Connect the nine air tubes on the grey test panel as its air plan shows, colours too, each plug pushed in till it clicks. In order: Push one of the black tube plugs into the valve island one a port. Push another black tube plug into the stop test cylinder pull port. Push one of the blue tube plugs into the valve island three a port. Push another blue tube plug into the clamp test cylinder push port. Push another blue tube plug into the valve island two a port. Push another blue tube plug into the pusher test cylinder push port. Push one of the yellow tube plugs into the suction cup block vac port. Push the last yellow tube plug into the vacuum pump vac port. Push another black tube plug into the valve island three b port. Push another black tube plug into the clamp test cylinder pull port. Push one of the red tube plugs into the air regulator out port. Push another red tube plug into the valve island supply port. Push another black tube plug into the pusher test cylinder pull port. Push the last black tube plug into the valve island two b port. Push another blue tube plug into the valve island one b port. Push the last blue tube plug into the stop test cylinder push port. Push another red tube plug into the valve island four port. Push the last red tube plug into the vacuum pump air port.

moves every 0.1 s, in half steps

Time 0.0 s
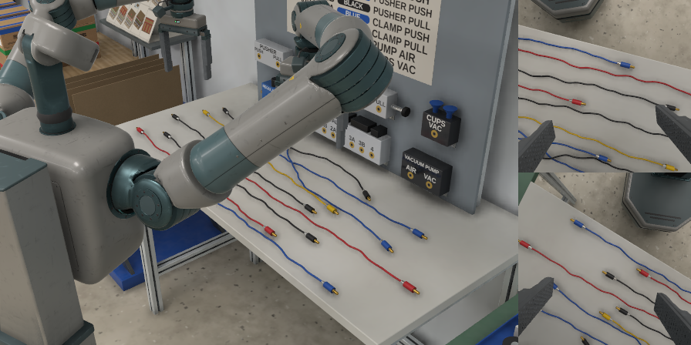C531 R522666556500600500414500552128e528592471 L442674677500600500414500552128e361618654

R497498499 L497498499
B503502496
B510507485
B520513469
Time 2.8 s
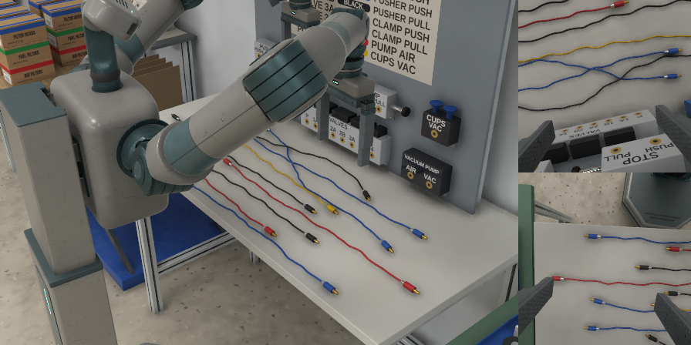C531 R537666542500600500449500586128e503592464 L524674686500600500449500586128e442618704

R497498495500504500500
R499498491503506501500
R500500486504512500500
R503500482506516501500
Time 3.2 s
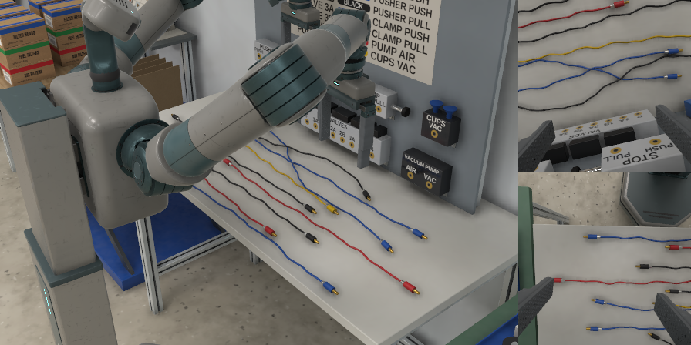C531 R538666540500600502453498588128e503593462 L524674686500600500449500586128e442618704

R502502477507520503500
R503502475508524505500
R504506469509526503500
R504508466510530505500
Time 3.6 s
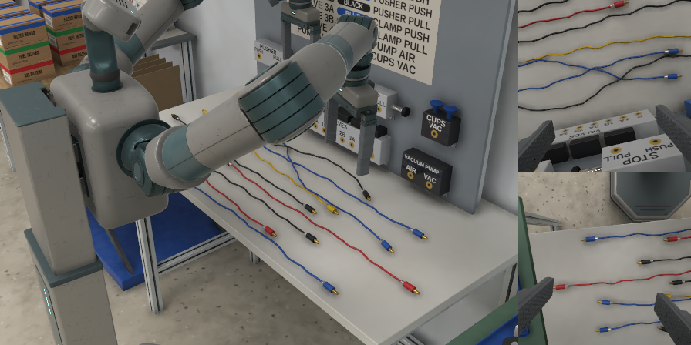C531 R539667536498600506465493593128e501597456 L524674686500600500449500586128e442618704

R505510463513534506500
R505514463514538507500
R503518465515540512500
R503524465516542514500
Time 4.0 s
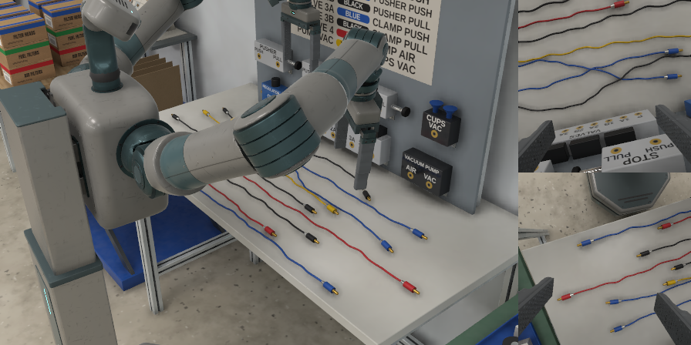C531 R540669531496599514482485597128e499606447 L524674685500600500449500586128e442618704

R501528468517544515500
R500532471518544517500
R498538475517544520500
R496542483518544524500
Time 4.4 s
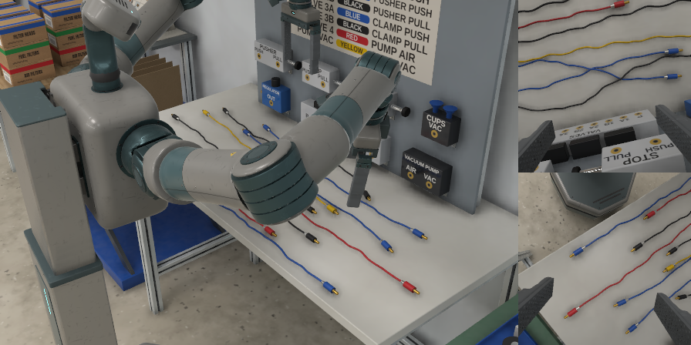C531 R540675525491596527512474596128e498620438 L524674685500600500449500586128e442618704

R495548492517544527500
R494552502518544531500
R491554513519542533500e518608479
R488556526517540534500e526616488
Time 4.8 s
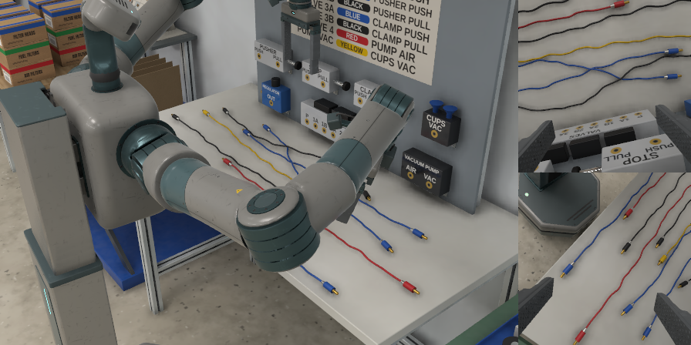C531 R540683525484591539536469588128e499636433 L524674685500600500449500586128e442618704

R486556540517536537500e535624499
R481556552513532539500e543624511
R480554565511530543500e553630523
R474552578509526544500e560630538
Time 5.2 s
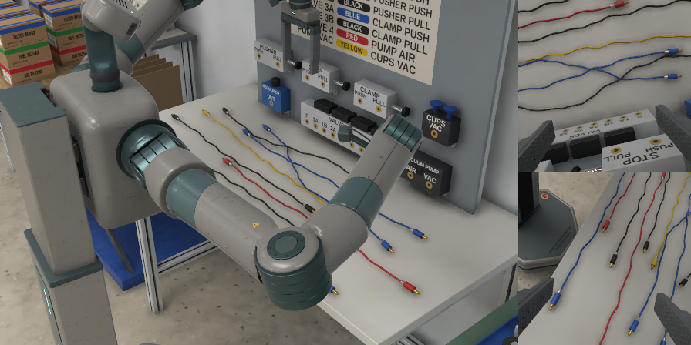C531 R538693534472581552561474574128e504655433 L524674685500600500449500586128e442618704

R470546591507522543500e564630551
R466540603502516544500e571620566
R461532613499512543500e580606584
R457524621494508542500e583594596
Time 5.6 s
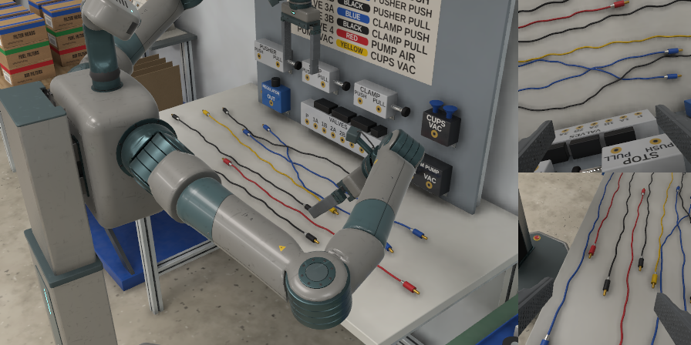C531 R533700550458572556573490568128e515674442 L524674685500600500449500586128e442618704

R449518628490504540500e587580608
R443508629486502538500e587564620
R434504630481498534500e587546632
R429498629478496529500e584530638
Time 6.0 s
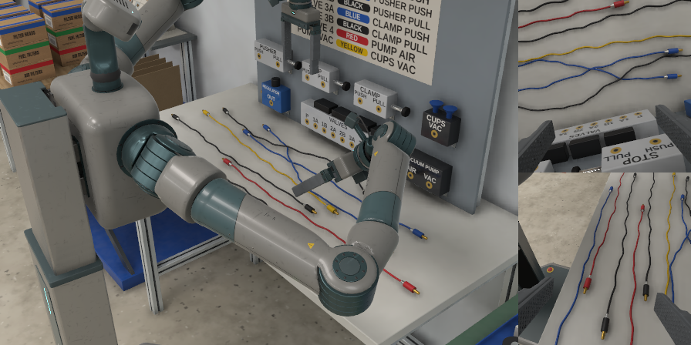C531 R524702571444566550573511567128e529685460 L524674685500600500449500586128e442618704

R428498625473494525500e580514643
R442504621470494517500e574498645
R460516616469494511500e569480651
R479526611467494504500e560468645
